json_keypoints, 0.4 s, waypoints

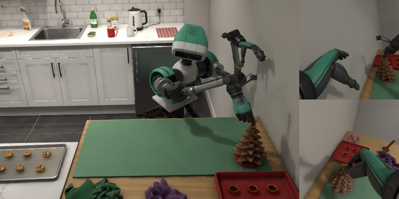R 763 -285 239, 33 30 -90, 71 -71 2, 0, tips 16 39 124, 16 54 126, 6 45 63, -10 42 56, -22 41 51. L 544 5 391, 51 -38 -77, -84 -6 -53, 96, tips 15 12 123, 21 -106 124, 4 -106 125, -12 -107 122, -28 -104 102. Base. Camera 1427 -1484 1093, -66 57 -49, 66 75 -3
{"right": {"points": [723.9, -320.6, 346.9, 756.1, -277.6, 239.0, 770.2, -291.8, 239.5], "thumb": [15.5, 38.6, 123.8], "index": [16.2, 53.7, 126.1], "middle": [6.3, 45.2, 62.7], "ring": [-10.1, 42.1, 56.4], "little": [-21.8, 41.3, 50.8]}, "left": {"points": [482.2, 50.7, 483.5, 494.9, 1.0, 360.4, 592.8, 8.3, 422.2], "thumb": [15.2, 12.0, 123.1], "index": [21.1, -105.7, 124.2], "middle": [4.0, -106.3, 125.3], "ring": [-12.5, -106.9, 121.5], "little": [-28.1, -104.4, 102.2]}, "base": [0.0, 0.0, 0.000]}

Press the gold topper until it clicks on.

{"right": {"points": [728.1, -320.5, 345.8, 757.3, -277.6, 237.1, 771.5, -291.7, 237.2], "thumb": [17.0, 54.1, 118.1], "index": [20.1, 34.4, 118.1], "middle": [6.3, 45.2, 62.5], "ring": [-10.6, 42.6, 55.9], "little": [-21.3, 40.9, 51.6]}, "left": {"points": [484.7, 49.7, 483.2, 497.2, 0.0, 360.1, 595.2, 7.3, 421.7], "thumb": [15.1, 12.0, 123.1]}, "base": [-0.1, 0.1, 0.000]}
